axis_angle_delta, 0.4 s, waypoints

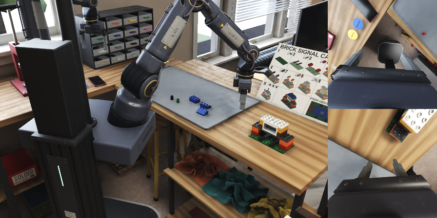R 297 -564 112, -1 0 -100, -100 -7 1, 61. L 433 186 269, 0 0 -100, 0 -100 0, 110. Base. Camera -863 -586 700, 84 27 -48, 29 -96 -3

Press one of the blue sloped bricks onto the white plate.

right position: 5.0 7.0 -1.6; rotation: 0.00 0.00 1.00 25.3
left position: 0.0 0.0 0.0; rotation: -0.69 -0.72 0.02 0.1
base: 0.0 0.0 0.0
